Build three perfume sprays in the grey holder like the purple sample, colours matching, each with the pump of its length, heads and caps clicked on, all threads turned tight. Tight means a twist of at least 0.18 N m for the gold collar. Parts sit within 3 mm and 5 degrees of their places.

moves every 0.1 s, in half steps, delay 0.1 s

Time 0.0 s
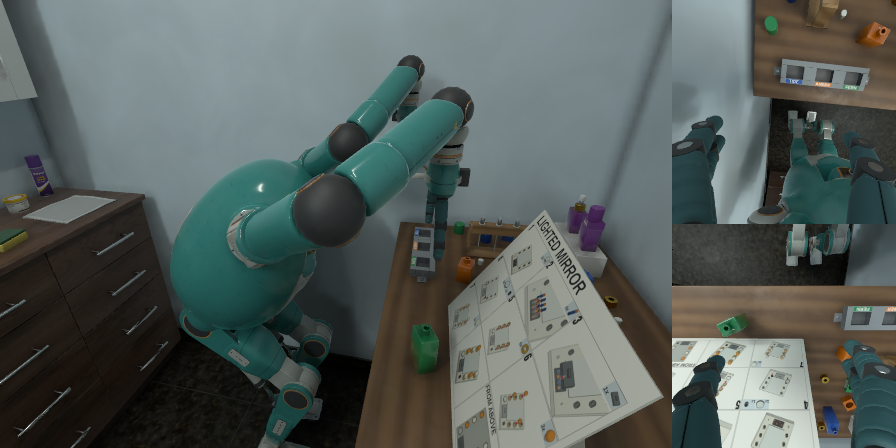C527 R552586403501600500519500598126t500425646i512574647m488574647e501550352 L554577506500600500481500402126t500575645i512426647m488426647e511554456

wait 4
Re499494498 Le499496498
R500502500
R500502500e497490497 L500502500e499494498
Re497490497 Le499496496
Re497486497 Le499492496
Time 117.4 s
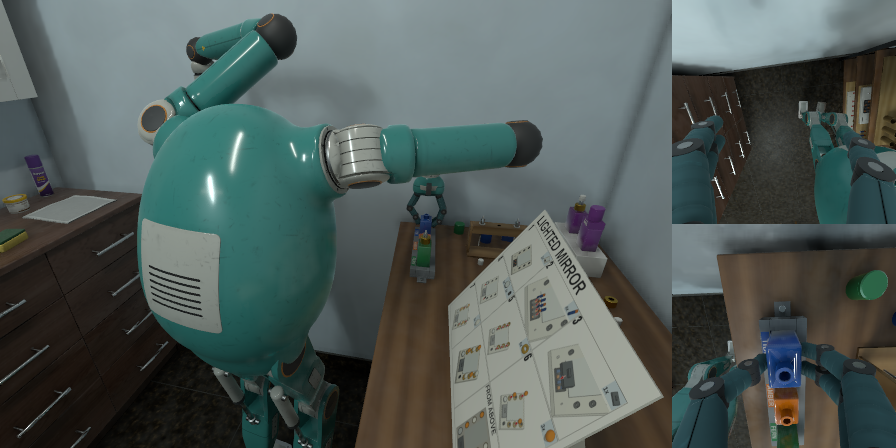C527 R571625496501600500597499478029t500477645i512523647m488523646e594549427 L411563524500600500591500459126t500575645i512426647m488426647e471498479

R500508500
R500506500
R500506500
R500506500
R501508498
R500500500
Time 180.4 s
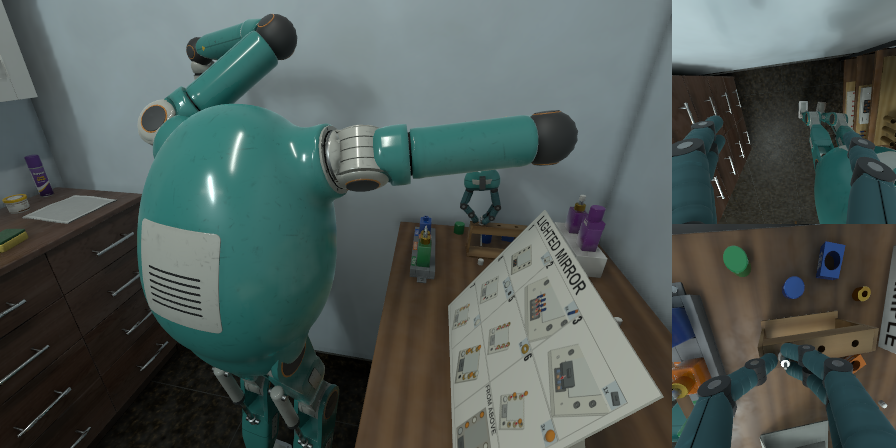C527 R604614476512599496594487470004t500485644i512504646m488508646e595541404 L411563524500600500591500459126t500575645i512426647m488426647e471498479

Ri500498499m500498499
hold
Ri500499500m500499500
hold
hold
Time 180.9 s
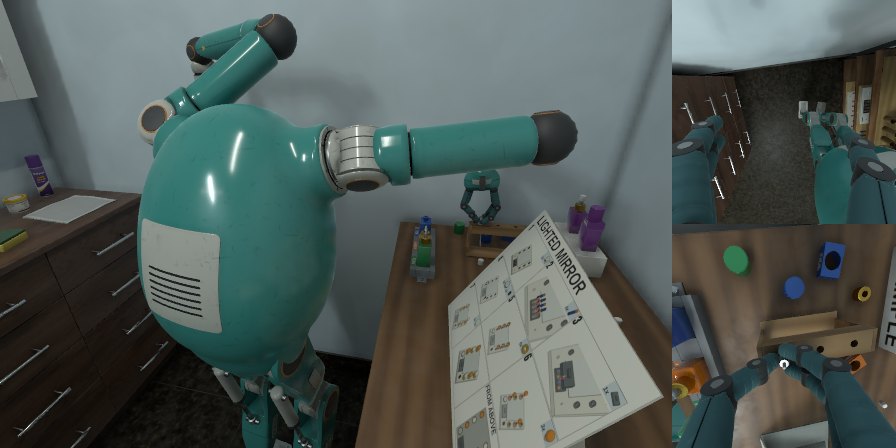C527 R604614476512599496594487470001t500486645i512503646m488508646e595541404 L411563524500600500591500459126t500575645i512426647m488426647e471498479

R500484500
R500464500
R500436500
R500416500m500498500
R497400503t500502500
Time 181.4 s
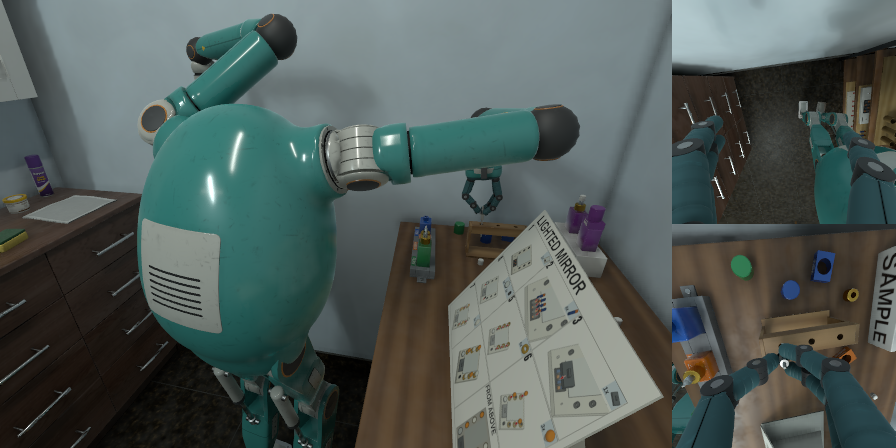C527 R604604476512599496594487470001t500486645i512503646m488508646e595539404 L411563524500600500591500459126t500575645i512426647m488426647e471498479

R488396507i500499500
R463410521t500502499
R435434538t500503499i500497499m500497499
R415464551
R407488555e497510576
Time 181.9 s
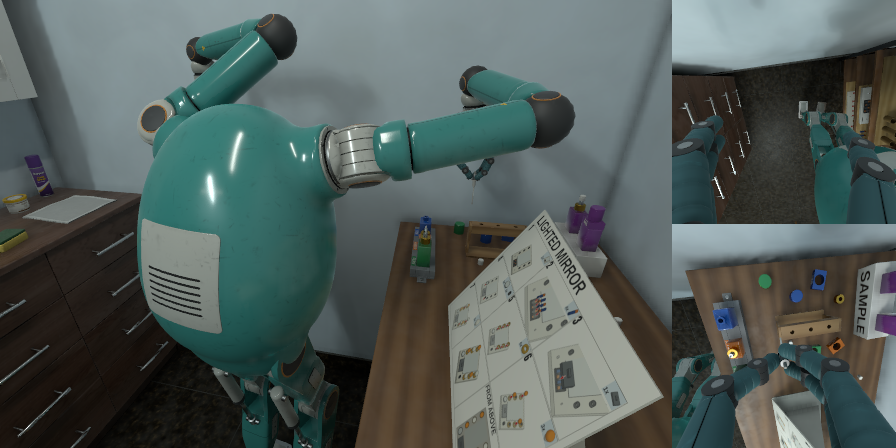C527 R594581482512599496594487470000t500487645i512502646m488507646e595534408 L411563523500600500591500459126t500575645i512426647m488426647e471498479

R403508555e494514579
R408522553e490518578
R431546538t500501500
R457564525m500498499
R480564511
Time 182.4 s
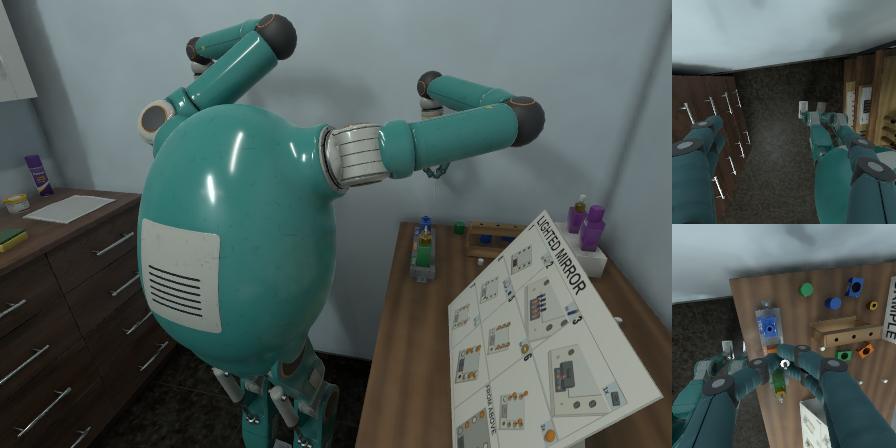C527 R572587495513599496594487470000t500487645i512501645m488507646e593539427 L410563524500600500591500459126t500575645i512426647m488426647e471498479

R495548503
R500524500
hold
hold
L500500500
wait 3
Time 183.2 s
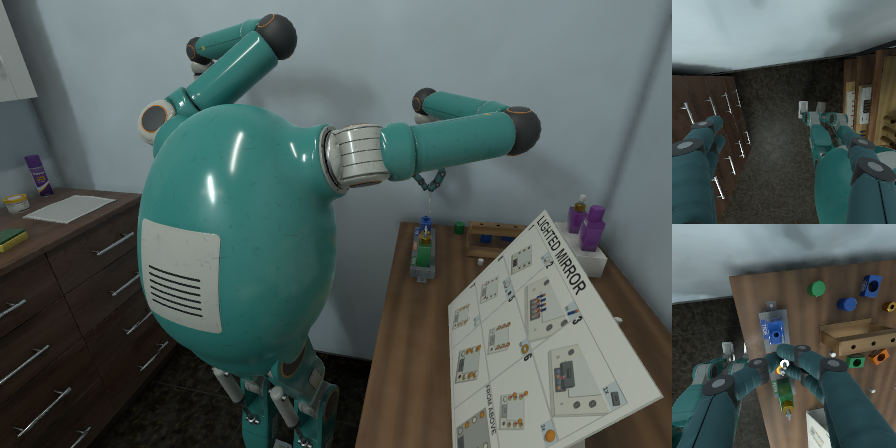C527 R571596496512599496594487470000t500487645i512500645m488507646e593544429 L411563524500600500591500459126t500575645i512426647m488426647e471498479

R496502493499500510500
R493504490501500517500
R496504493502500513500
hold
hold
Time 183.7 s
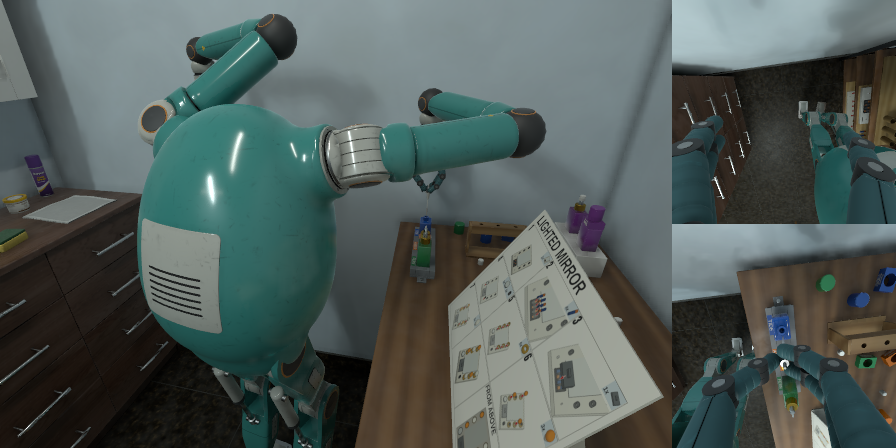C527 R570596494504600497595495470000t500487645i512500645m488507646e594544426 L411563523500600500591500459126t500575645i512426647m488426647e471498479

hold
hold
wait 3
R501504504
R502508507
R502508507502500501500
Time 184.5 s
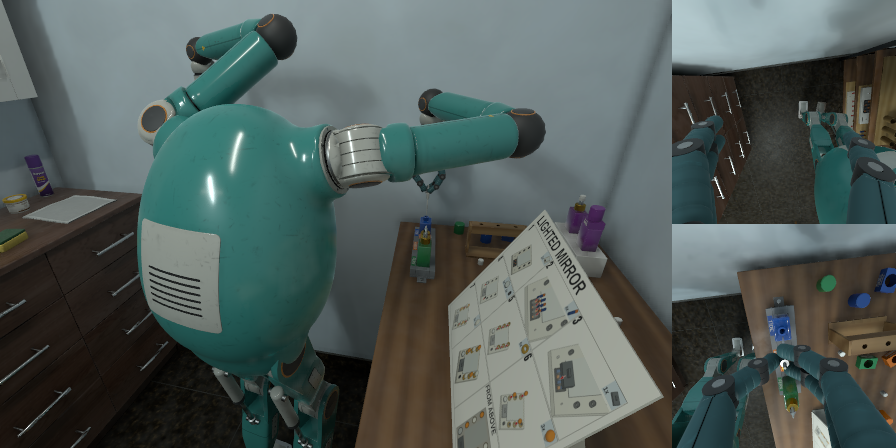C527 R570597495504600497595495470000t500487645i512500645m488507646e594544426 L410563524500600500591500459126t500575645i512426647m488426647e471498479

R503508505
R503508503502500499500
R501510502
R499510502
R500512500
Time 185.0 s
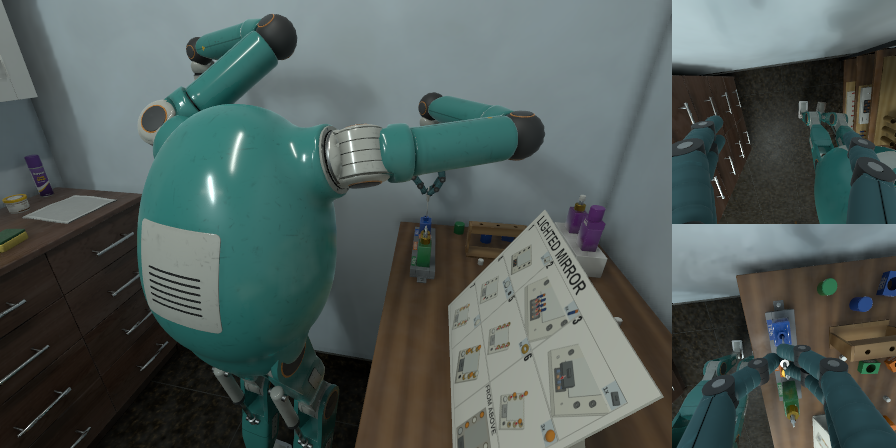C527 R570599496504600498595495470000t500487645i512500645m488507646e594545427 L411563524500600500591500459126t500575645i512426647m488426647e471498479

R500512500
R500512500
R500510500
R500510500
R500512500
